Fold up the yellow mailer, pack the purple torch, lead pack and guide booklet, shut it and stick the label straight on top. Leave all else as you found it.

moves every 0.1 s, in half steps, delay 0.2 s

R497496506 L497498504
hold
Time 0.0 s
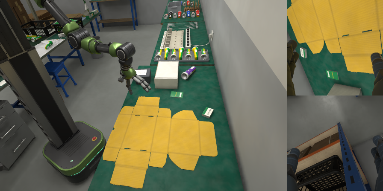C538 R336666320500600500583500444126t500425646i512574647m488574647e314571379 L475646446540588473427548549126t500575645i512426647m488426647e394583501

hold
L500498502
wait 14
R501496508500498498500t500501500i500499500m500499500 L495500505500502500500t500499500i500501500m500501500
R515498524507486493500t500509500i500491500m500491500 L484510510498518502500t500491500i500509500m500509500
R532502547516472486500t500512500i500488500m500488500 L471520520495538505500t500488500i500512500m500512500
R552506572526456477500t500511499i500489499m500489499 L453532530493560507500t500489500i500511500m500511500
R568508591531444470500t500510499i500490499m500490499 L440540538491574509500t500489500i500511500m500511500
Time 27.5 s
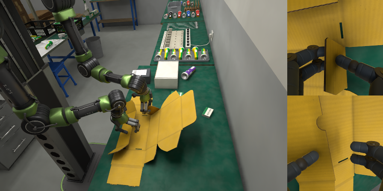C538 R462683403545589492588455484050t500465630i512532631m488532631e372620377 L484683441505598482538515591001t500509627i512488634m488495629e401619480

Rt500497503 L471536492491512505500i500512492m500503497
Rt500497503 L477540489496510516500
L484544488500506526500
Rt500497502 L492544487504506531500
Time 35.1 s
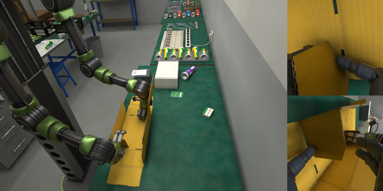C538 R450678385515547587507412546073t500454646i512545646m488545646e366620380 L477695440481596478539528588001t500509626i512483633m488497627e407618477

R453476556500472500500
R495484548
R520492531
R527496512
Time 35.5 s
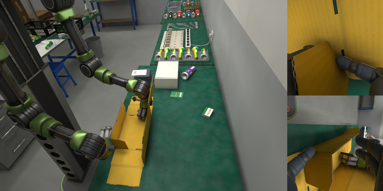C538 R434673390496547588497412547073t500454646i512545646m488545646e358619383 L477695440481596478539528588001t500509626i512483633m488497627e407618477

R524498503
R514500498
R505500493
R496500473
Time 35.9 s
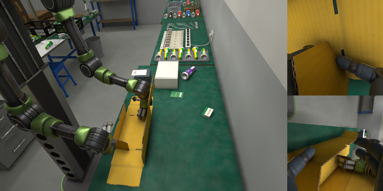C538 R437671394493547588496412547073t500454646i512545646m488545646e360619382 L477695440481596478539528588001t500509626i512483633m488497627e407618477

R489502454498500498500t500501499
R499502435491498495500
R521504428480494487500
R550502420471488478500t500499500
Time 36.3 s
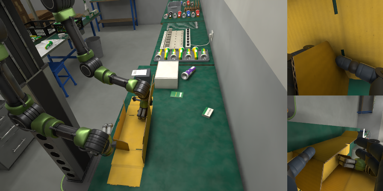C538 R436671391494547588496412547073t500455646i512545646m488545646e360619382 L477695440481596478539528588001t500509626i512483633m488497627e407618477

R573502416464484469500
R591498414464478458500
R605496416462474452500
R614494424463470446500
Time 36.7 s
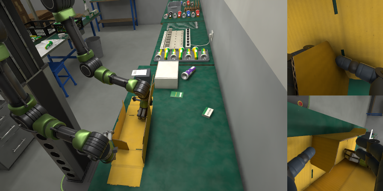C538 R442672378495559581484420558073t500455645i512545646m488545646e365620380 L477695440481596478539528588001t500508626i512483633m488497627e407618477

R621492435466466443500
R623494461476468442500
R621496489490474446500
R592504519513496464500
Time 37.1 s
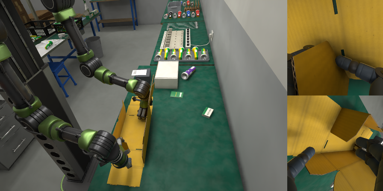C538 R460671366502574567454441567073t500454645i512545646m488545646e373620377 L477695440481596478539528588001t500508626i512483633m488497627e407618477

R559510541533520483500
R528516544544536500500
R506514539543540510500
R480510529531528511500
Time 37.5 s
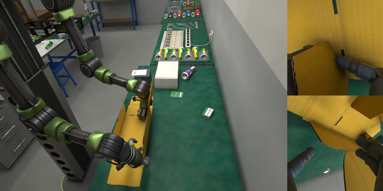C538 R476672366515571569438453562073t500454645i512545646m488545646e379620374 L477695440481596478539528588001t500508626i512483633m488497627e407618477

R454506524517516507500
R440504524
R435502527
R440502536
